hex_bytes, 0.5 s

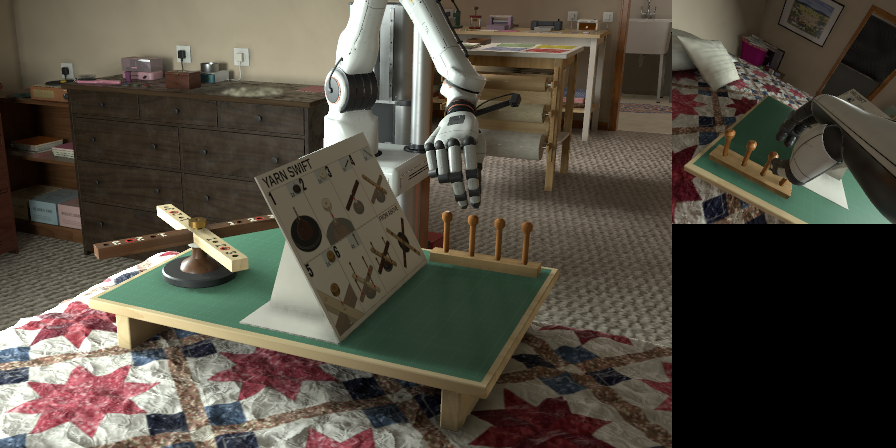R 276 435 1541, 10 94 -33, -38 -27 -88, 34, tips 21 39 177, 33 94 178, 9 94 178, -14 57 94, -30 56 85. Base. Camera 1348, 0 30 95, 100 0 0

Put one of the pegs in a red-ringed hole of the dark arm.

7D87D394281181F80ABFE800800800800800800800800800800800800800800800800800800
